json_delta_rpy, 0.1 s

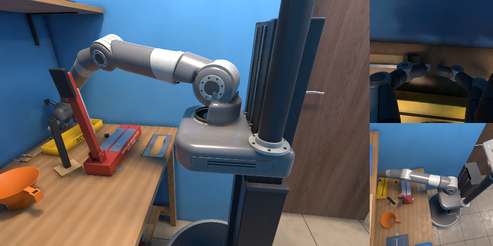R 880 -282 37, 50 -4 -87, -1 -100 4, 16, tips 0 -21 157, 30 125 157, 0 19 160, -30 124 157. Base. Camera 85 561 511, 11 -90 -43, -99 -12 -1

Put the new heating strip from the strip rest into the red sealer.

{"arm": {"position": {"x": 0.0, "y": 0.0, "z": -2.8}, "grip": 0.08, "thumb": {"thumb_x": 0.0, "thumb_y": 3.9, "thumb_z": -0.1}, "middle": {"middle_x": 0.0, "middle_y": -4.1, "middle_z": 0.1}}}
